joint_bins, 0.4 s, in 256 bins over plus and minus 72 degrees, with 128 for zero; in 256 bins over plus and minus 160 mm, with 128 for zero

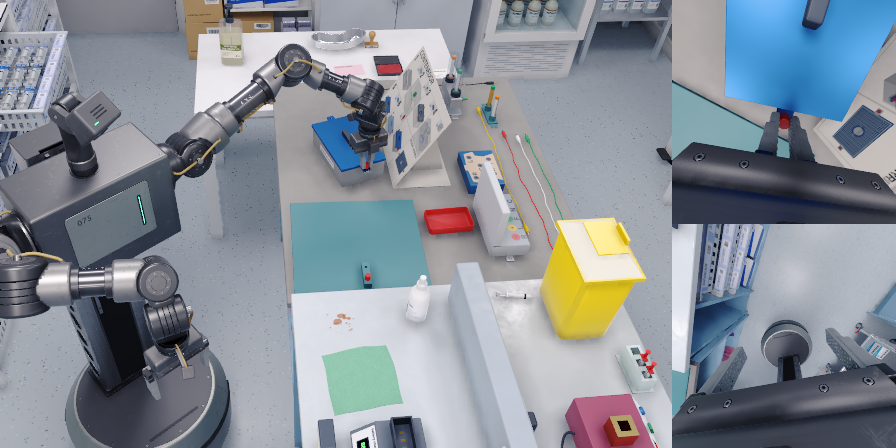R joints 124 8 -113 83 -77 35 162, 555 -100 253, 0 0 -100, 0 -100 0, 110. L joints 16 111 -54 73 -59 29 51, 199 809 94, 0 0 -100, 31 95 0, 14. Torso joints 722. Base. Camera 1319 -423 1532, -49 49 -72, 68 74 4

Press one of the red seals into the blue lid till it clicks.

128 127 128 127 128 128 128 255 127 125 128 126 129 128 127 0 128 128 128 128
